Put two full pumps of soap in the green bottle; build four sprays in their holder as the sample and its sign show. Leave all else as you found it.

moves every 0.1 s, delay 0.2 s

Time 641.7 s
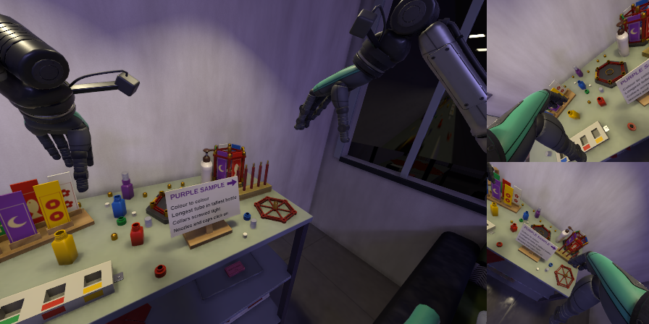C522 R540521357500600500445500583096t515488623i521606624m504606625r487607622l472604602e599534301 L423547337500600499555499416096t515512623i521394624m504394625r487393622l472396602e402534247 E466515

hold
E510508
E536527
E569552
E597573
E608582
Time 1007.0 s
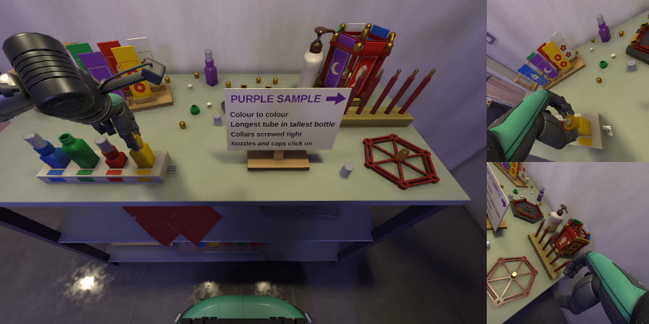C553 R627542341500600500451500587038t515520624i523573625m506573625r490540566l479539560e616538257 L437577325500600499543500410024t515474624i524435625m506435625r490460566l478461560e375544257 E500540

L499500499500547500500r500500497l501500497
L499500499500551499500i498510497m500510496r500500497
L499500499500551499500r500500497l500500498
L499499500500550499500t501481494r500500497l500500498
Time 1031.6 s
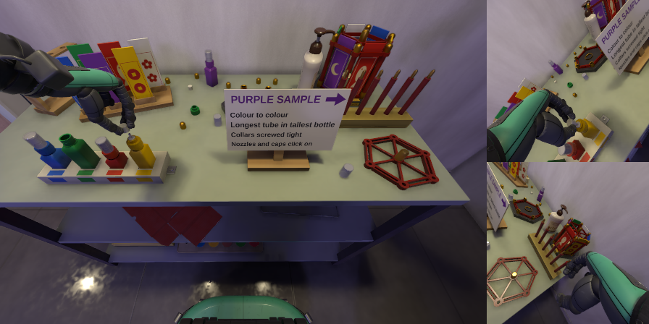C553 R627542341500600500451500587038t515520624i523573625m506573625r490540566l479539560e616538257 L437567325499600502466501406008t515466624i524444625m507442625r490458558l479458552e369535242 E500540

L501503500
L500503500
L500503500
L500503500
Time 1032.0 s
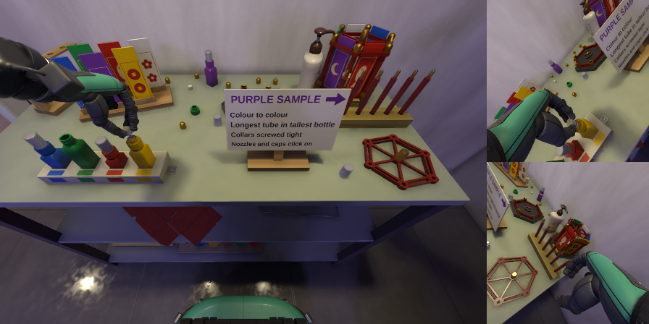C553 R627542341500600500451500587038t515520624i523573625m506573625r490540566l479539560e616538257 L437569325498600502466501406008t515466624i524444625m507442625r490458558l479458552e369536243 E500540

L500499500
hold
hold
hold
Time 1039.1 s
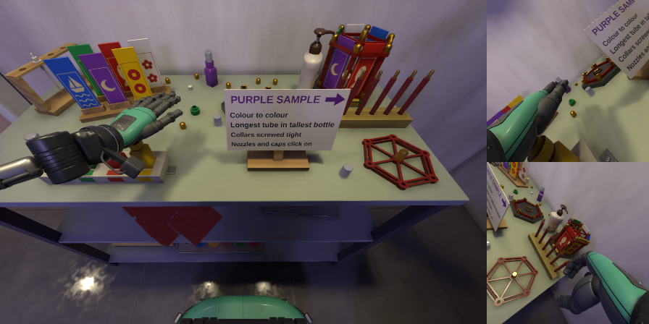C553 R627542341500600500451500587038t515520624i523573625m506573625r490540566l479539560e616538257 L447589339515589543469546417030t555396575i527357596m504346602r482355597l460377585e369544241 E500540

L499515501
L499501501500500500500
L500497502502499499500
hold
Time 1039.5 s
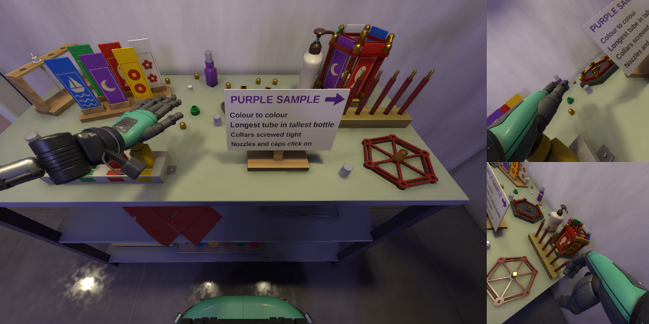C553 R627542341500600500451500587038t515520624i523573625m506573625r490540566l479539560e616538257 L447590338514591540468542415030t555396575i527357596m504346602r482355597l460377585e369543241 E500540

hold
hold
L500500500501500499500
L500500501
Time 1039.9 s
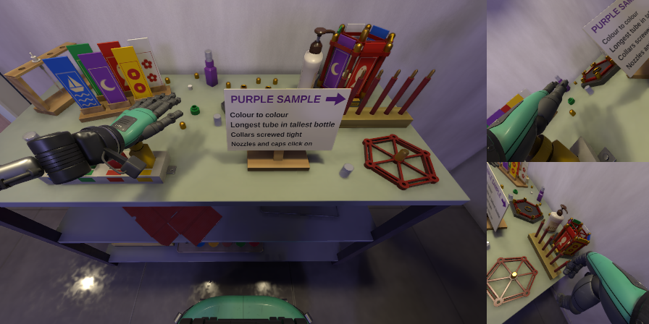C553 R627542341500600500451500587038t515520624i523573625m506573625r490540566l479539560e616538257 L447590338515589543469545416030t555396575i527357596m504346602r482355597l460377585e370544241 E500540

L500490500501500499500
L499475499500500499500
L495463496496500501500
L491459490489499504500
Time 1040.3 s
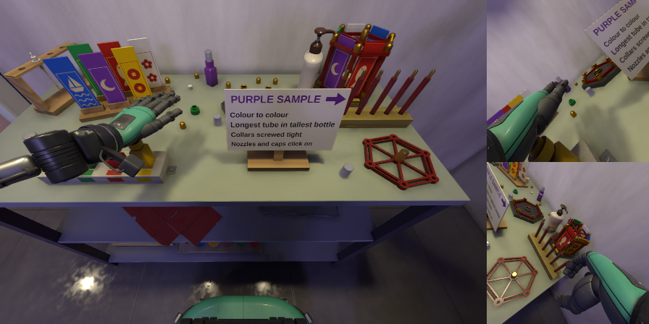C553 R627542341500600500451500587038t515520624i523573625m506573625r490540566l479539560e616538257 L447585338516589543470546416030t555396575i527357596m504346602r482355597l460377585e369542240 E500540

L488462485485500505500
L488468483483501506500
L487472483482500506500
L488474484483500505500
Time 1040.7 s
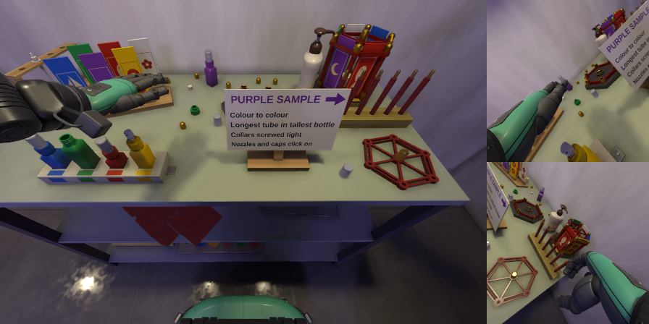C553 R627542341500600500451500587038t515520624i523573625m506573625r490540566l479539560e616538257 L442570332509596525467527409030t555396575i527357596m504346602r482355597l460377585e368535239 E500540

L489478486485501504500
R500500500 L492483489488501504500
L495489493493500502500
hold
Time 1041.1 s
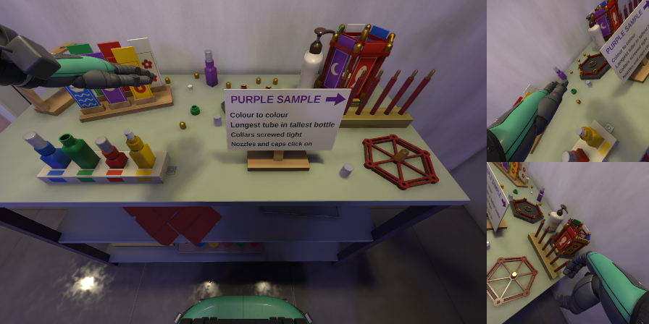C553 R627542341500600500451500587038t515520624i523573625m506573625r490540566l479539560e616538257 L437560325502600504465504406030t555396575i527357596m504346602r482355597l460377585e369535243 E500540

hold
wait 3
L500501500
hold
hold
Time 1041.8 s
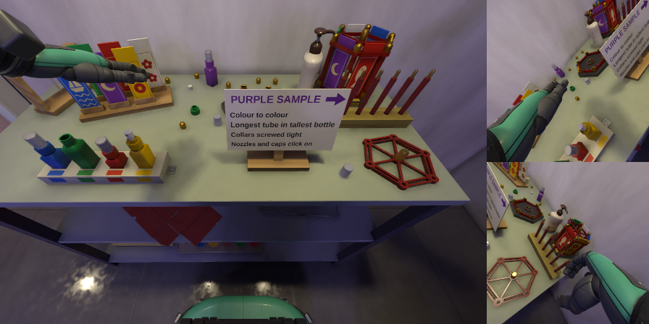C553 R627542341500600500451500587038t515520624i523573625m506573625r490540566l479539560e616538257 L437559325502600502466502406030t555396575i527357596m504346602r482355597l460377585e369535243 E500540

hold
Lt506503502i500502504m500500499
Lt521524515i499512513m501508508r501514512l500503504
Lt519554533i498525522m501523517r503556523l503527517
Lt493580545i498533523m502536519r506594499l513568511
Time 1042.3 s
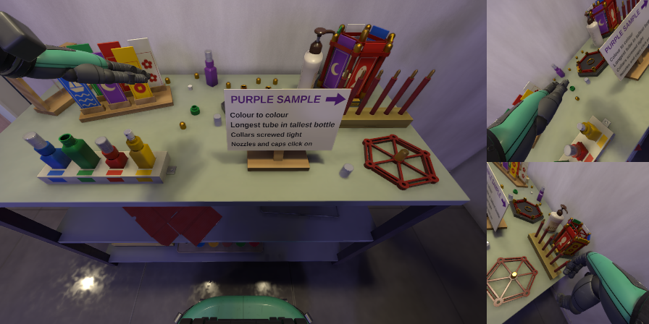C553 R627542341500600500451500587038t515520624i523573625m506573625r490540566l479539560e616538257 L437559325502600502466502406032t563401578i526360601m504349605r482357600l460378586e369535243 E500540

Lt448591536i498524515m501535514r507587460l518578479
Lt443568518i499515507m501522506r506550451l513555460
Lt461539502m500512501l508519465
Lt487516497l504501487
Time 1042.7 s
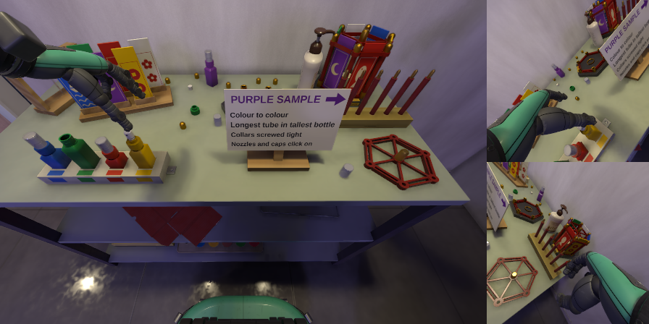C553 R627542341500600500451500587038t515520624i523573625m506573625r490540566l479539560e616538257 L437559325502600502466502406091t534497626i524393624m506388625r490459579l475460576e369535243 E500540

Lt493501499i500501500m500504499r500499494l501499494
L510502497500502501500t494491501i500505500m500507500
L523504493500506502500t495487501i500509500m500512500
L537506489501509503500t498488501m500513501r500500499
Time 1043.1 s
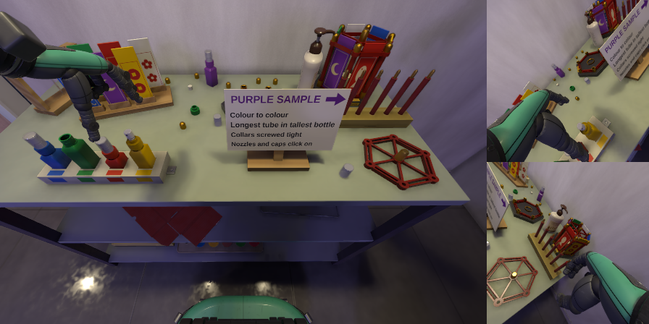C553 R627542341500600500451500587038t515520624i523573625m506573625r490540566l479539560e616538257 L438560324502600502465502406095t517509624i523401626m506396625r490460567l479461560e370535244 E500540

L546507486501511503500m500513500
L551507485502512503500i501506499m500512500e514512533
L551508486502512503500t500498498i500510500m500512500
L551508487501512503500t500493499i500511500m500512500
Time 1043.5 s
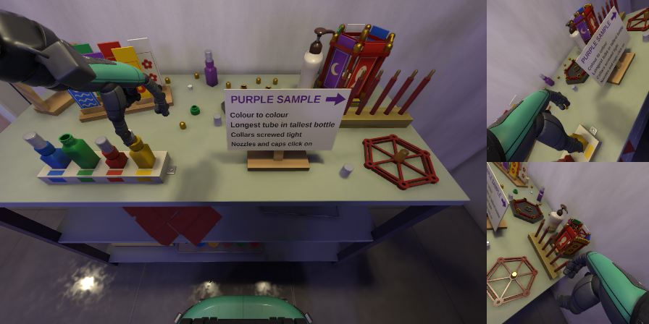C553 R627542341500600500451500587038t515520624i523573625m506573625r490540566l479539560e616538257 L453562320498600503453502412072t515496626i523408626m506410625r490460566l479461560e373539252 E500540

L552508489501512502500t500491500i500510500m500511500
L553508492502512502500t500490500i500510500m500505500
L553508493502512502500t500489500i500505500m500503500
L553508495502513502500t500501500i500501500e538506534
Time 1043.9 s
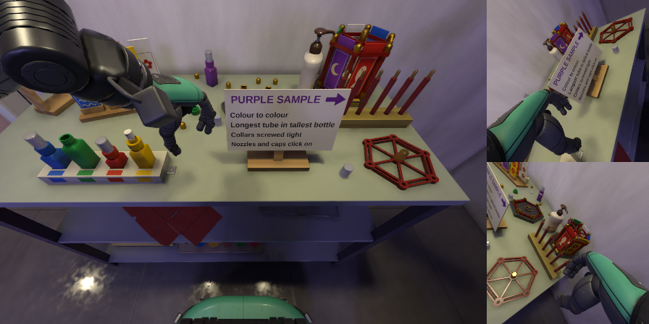C553 R627542341500600500451500587038t515520624i523573625m506573625r490540566l479539560e616538257 L478566314494600507436501423049t515488625i524422626m506425625r490460566l479461560e387546273 E500540

L552508497503513502500t501497499i500503499m500504499r500500499l500500499
L552509497503512502500t500498500i500502500m500501500r499500500l501500500
L552509497503512502500t500497500i500502500r500500499
L552508499503512502500r500500501
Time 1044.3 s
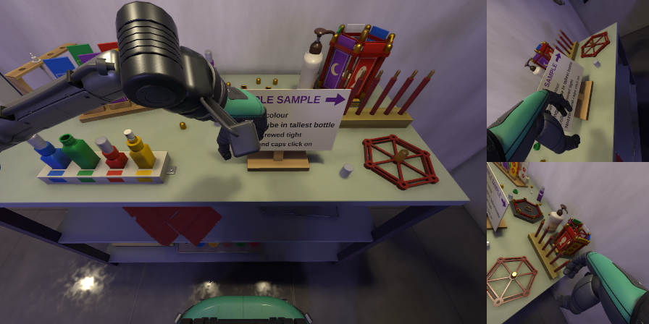C553 R627542341500600500451500587038t515520624i523573625m506573625r490540566l479539560e616538257 L501570313492599511423501436041t515483624i524426625m506428625r490460566l479461559e405549287 E500540

L552508501503512502500t500498500m500499500
L552508503503512501500e543498514
L552508505503513501500e542496511
L552508508503513501500
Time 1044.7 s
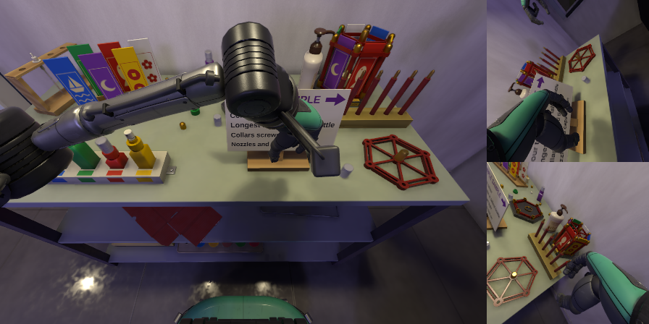C553 R627542341500600500451500587038t515520624i523573625m506573625r490540566l479539560e616538257 L523574313491598517413500451039t515481625i524426626m506427625r490460567l479461560e424549294 E500540

L551508510503512501500t500499500
L551508511503512500500r500500499
L550508512503512500500e541493500
L543515511503511500500e533486499
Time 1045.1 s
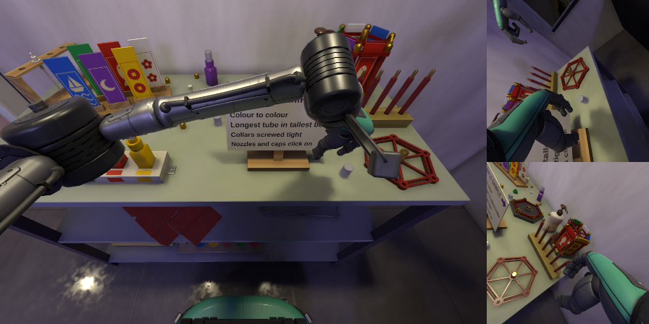C553 R627542341500600500451500587038t515520624i523573625m506573625r490540566l479539560e616538257 L545577316492597522405499468039t515480625i524426626m506427625r490460567l479461560e444548296 E500540

L534523510503510500500e524485499
L520527507503507499500e513494499
L507527504e503506499
L500518502
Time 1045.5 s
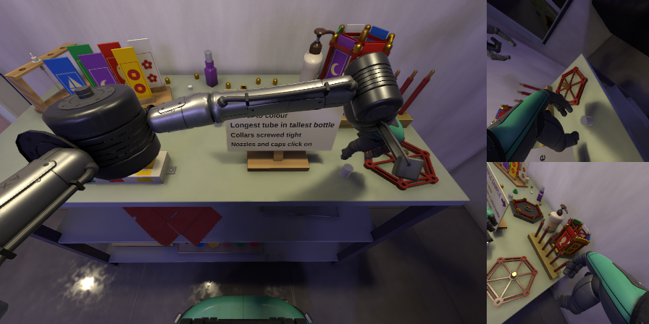C553 R627542341500600500451500587038t515520624i523573625m506573625r490540566l479539560e616538257 L560586320494596527402498482038t515480625i524426626m506426625r490460566l479461560e455543296 E500540

hold
L499501501
hold
Lt500499500i500502500m500501500
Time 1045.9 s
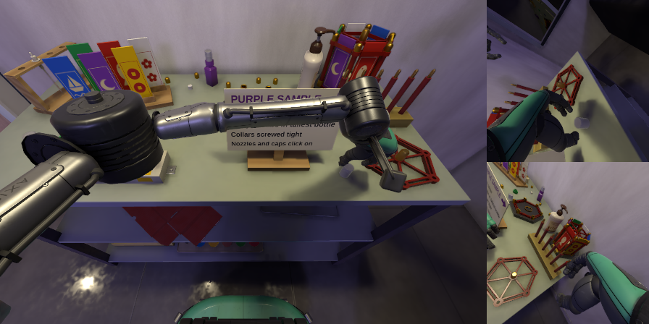C553 R627542341500600500451500587038t515520624i523573625m506573625r490540566l479539560e616538257 L561591320495596527402500483038t515480625i524426626m506426625r490460566l479461560e455545295 E500540

L499506500t500498500
L499514500t500493499i500504499m500503499r500500498l500500498
L500518501t500498500i500502500m500502500r500500501l499500500
L500516501500501500500t500497500i500502500r499500500
L500511499t500501500i500499500m500499500r500500501l500500501
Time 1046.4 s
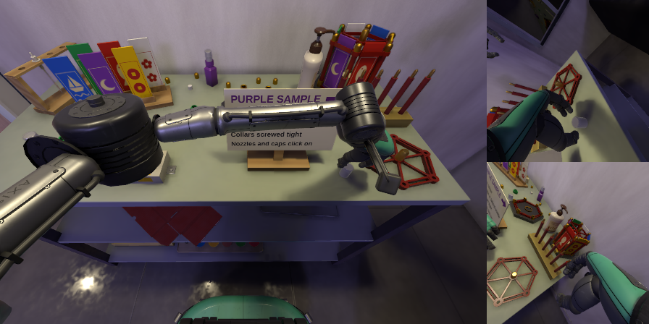C553 R627542341500600500451500587038t515520624i523573625m506573625r490540566l479539560e616538257 L561595320495596527402500483032t515476624i524430625m506428625r490460565l479461559e455547295 E500540

Li500499500m500501500
Li500499500
hold
hold
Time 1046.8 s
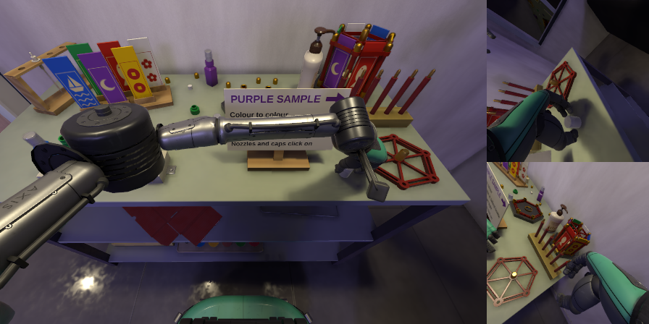C553 R627542341500600500451500587038t515520624i523573625m506573625r490540566l479539560e616538257 L561599320495596527401500483032t515476624i524429625m506429625r490460566l478461560e455549295 E500540

hold
hold
L500499500
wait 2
L500499499i500501500
Lt500496500i500505500m500504500
hold
Lt500496500i500505500m500504500
Lt500497500i500505500m500504500
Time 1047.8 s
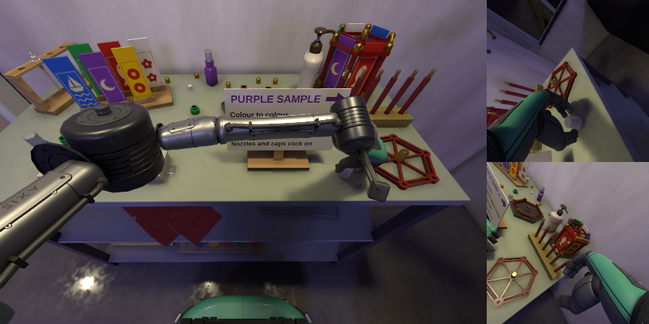C553 R627542341500600500451500587038t515520624i523573625m506573625r490540566l479539560e616538257 L561598320495596527401500483026t515474624i524433625m506433625r490460566l479461560e455549295 E500540

Lt500497500i500505500m500504500
Lt500497500i500505500m500504500
Lt500499500m500504500
Lt500501500i500500499m500504500
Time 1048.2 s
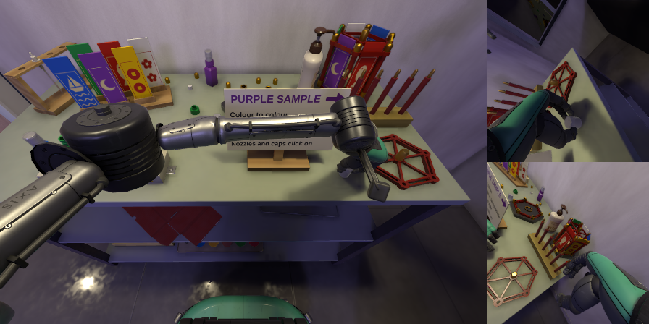C553 R627542341500600500451500587038t515520624i523573625m506573625r490540566l479539560e616538257 L561598320495596527401500483019t515471624i524438626m506437625r490460566l479461560e455549295 E500540

Lt500495499i499503499m500501499
Lt501486496i499506498m500504498r500500498l500500498
Lt501483495i499508498m500504497r500500497l501500497
Li499508498m500506498
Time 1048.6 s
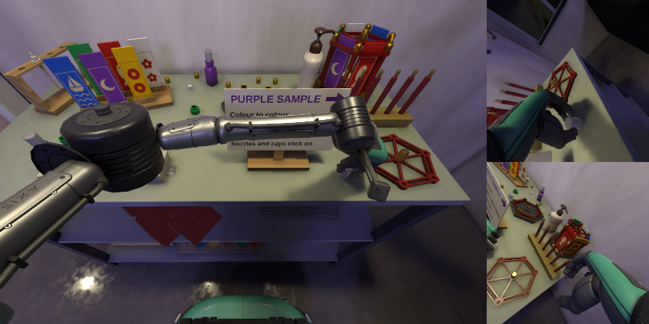C553 R627542341500600500451500587038t515520624i523573625m506573625r490540566l479539560e616538257 L561598320495596527401500483018t515472624i523439625m506439625r490460566l479461559e455549295 E500540

Lt501486496r500500497l501499497
Li498509497r500500497
Ll500500498
Lm500506497r500500497l500500498
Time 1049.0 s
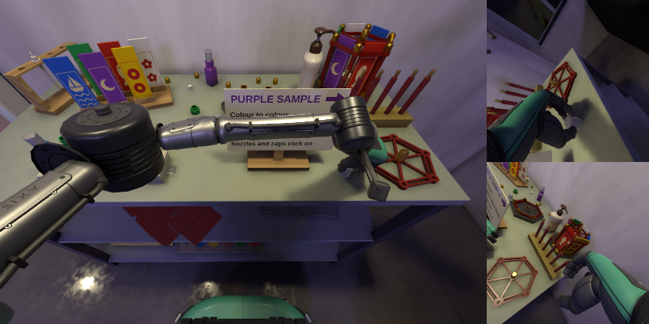C553 R627542341500600500451500587038t515520624i523573625m506573625r490540566l479539560e616538257 L561598320495596527401500483016t515470624i524439625m506438625r490460561l479460555e455549295 E500540

hold
Lt502485496m500506497r500499497l500499498
L500499500l500499498
L500490500t502484495m500507497
L500477499i499509497r499499498l500499498
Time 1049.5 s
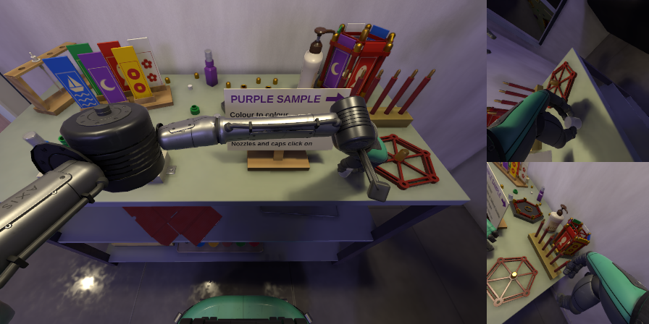C553 R627542341500600500451500587038t515520624i523573625m506573625r490540566l479539560e616538257 L561598320495596527401500483016t515470624i523439625m506439625r490460558l479460553e455549295 E500540

L495465498500499500500e494479505
L488458497500498500500r500499499e487467507
L476459494500496500500e476469507
L464465492500495500500t502482494i498510496r500498500e466479505
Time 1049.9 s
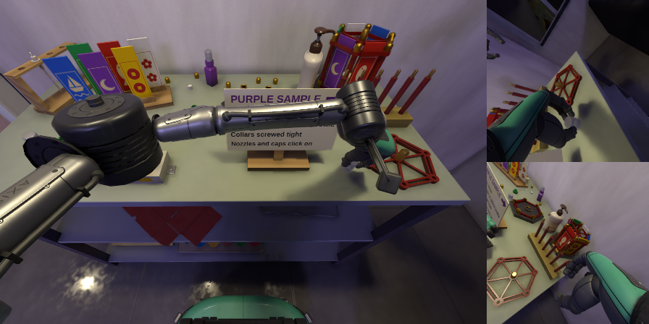C553 R627542341500600500451500587038t515520624i523573625m506573625r490540566l479539560e616538257 L559587320495596527402500483015t515470624i524440625m507439625r490459556l478458551e453540297 E500540

L458469491499495500500t503480493i498511496m499508496e461485503
L457468491499495500500
L457469490499496500500
L457469491500496501500m500508497e464494496
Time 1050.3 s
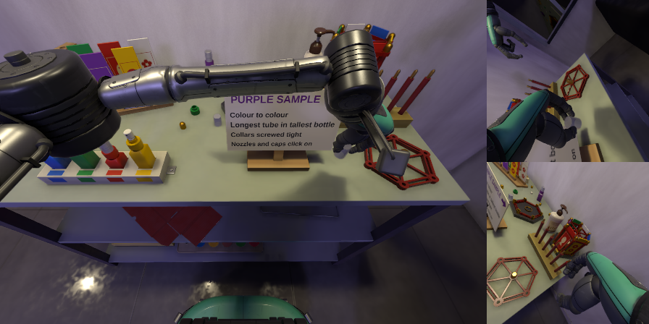C553 R627542341500600500451500587038t515520624i523573625m506573625r490540566l479539560e616538257 L547574317494596527403501477015t515469624i524440625m507439624r490457556l478458551e441534298 E500540

L457469491500495501500e466494494
L458470491499495501500e467490492
L464475492499496501500
L473481494500497501500
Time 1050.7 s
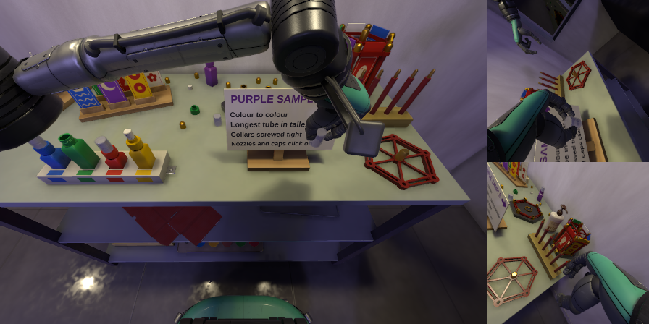C553 R627542341500600500451500587038t515520624i523573625m506573625r490540566l479539560e616538257 L526559313492596527405501469015t516469624i524440625m507439625r490457556l478458551e422529296 E500540

L484489497
L494495499499499500500
hold
hold
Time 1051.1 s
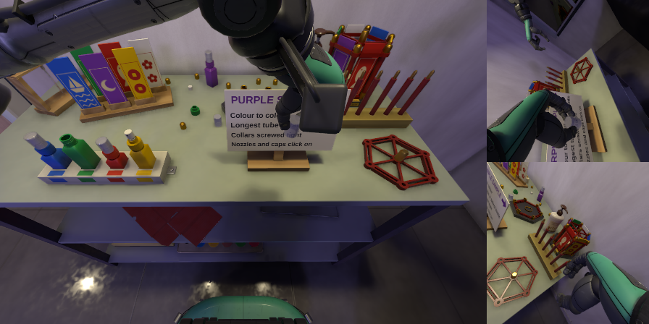C553 R627542342500600500451500587038t515520624i523573625m506573625r490540566l479539560e616538257 L516552311491596526406500466015t516469624i524440625m507439625r490457556l478458551e416527294 E500540

hold
B501504500
B502512500
B504524500
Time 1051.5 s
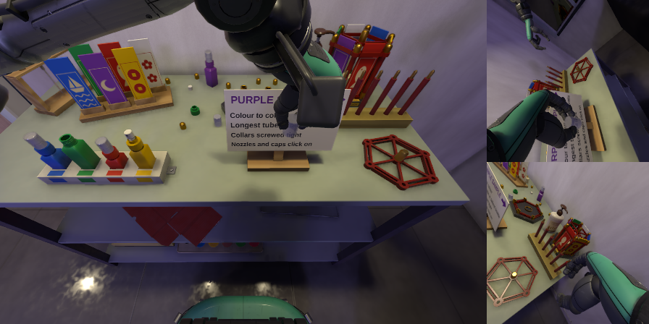C553 R627542342500600500451500587038t515520624i523573625m506573625r490540566l479539560e616538257 L516552311491596526406500466015t516469624i524440625m507439625r490457556l478458551e415527294 E500540

B505535500
B507545500
B508552501
B510559501
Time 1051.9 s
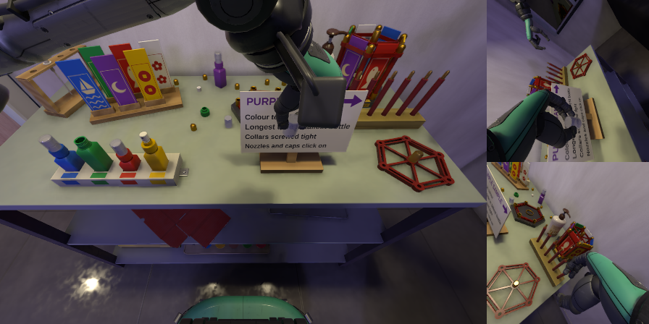C553 R627543341500600500451500587038t515520624i523573625m506573625r490540566l479539560e616538257 L516553311491596526406500466015t516469624i524440625m507439625r490457556l478458551e415527294 E500540

B510563500
B511565500
B510565500
B510564500
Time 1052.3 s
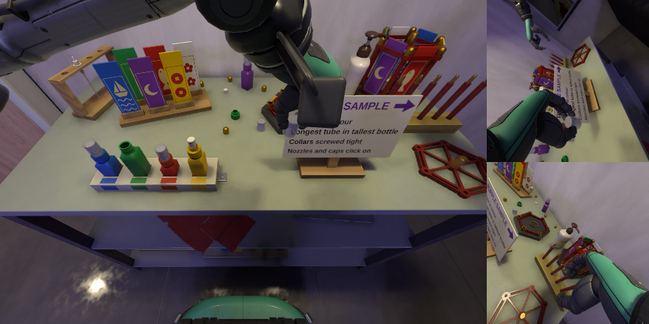C553 R627542341500600500451500587038t515520624i523573625m506573625r490540566l479539560e619538256 L516553311491596526406500466015t516469624i524440625m507439625r490457556l478458551e419527293 E500540

B510561500
B509555501
B507547501
B506537500
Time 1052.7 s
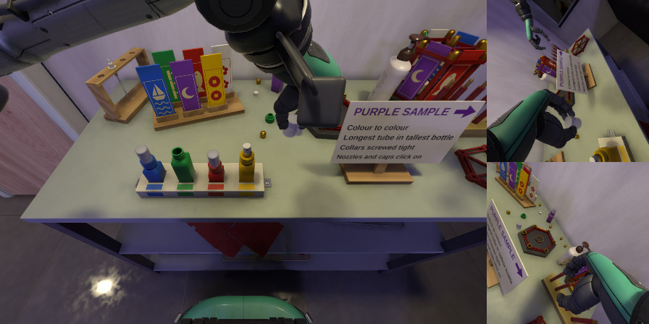C553 R627542342501600500451500587038t515520624i523573625m506573625r490540566l479539560e617538257 L516552311491596526406500466015t516469624i524440625m507439625r490457556l478458551e416527294 E500540

B505527500
B503516500
hold
hold
